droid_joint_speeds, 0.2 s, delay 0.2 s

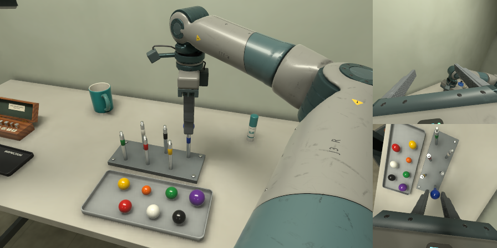R joints 91 23 -82 84 -90 98 139, 670 -98 133, 0 0 -100, 98 21 0, 39. L joints 65 28 -17 133 -128 84 47, 616 110 471, 79 -61 -10, -56 -77 29, 128. Torso joints 673. Camera 120 -243 529, 79 22 -57, 27 -96 1

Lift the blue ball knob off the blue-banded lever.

[0.00, 0.00, 0.00, 0.01, -0.01, -0.01, -1.56, 0.78, 0.00, 0.00, 0.00, 0.00, 0.00, 0.00, 0.00, 0.00, 0.000]
